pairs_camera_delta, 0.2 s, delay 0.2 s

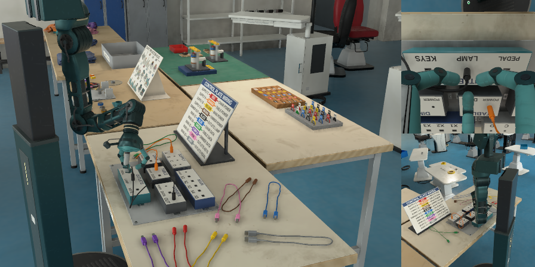R -271 144 1875, -1 93 37, 19 -36 92, 28, tips 0 -23 136, 19 11 136, -19 11 136. Base. Camera 1744, 0 -93 -37

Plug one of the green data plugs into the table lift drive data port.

position x=+8 y=-59 z=-4 rotation rx=+0.3 ry=-3.1 rz=-3.0 grip=+1 thumb thumb_x=+0 thumb_y=+0 thumb_z=+0 index index_x=+0 index_y=+1 index_z=+0 middle middle_x=+0 middle_y=+0 middle_z=+0 | base forward=+0 left=+0 turn_left=+0.0
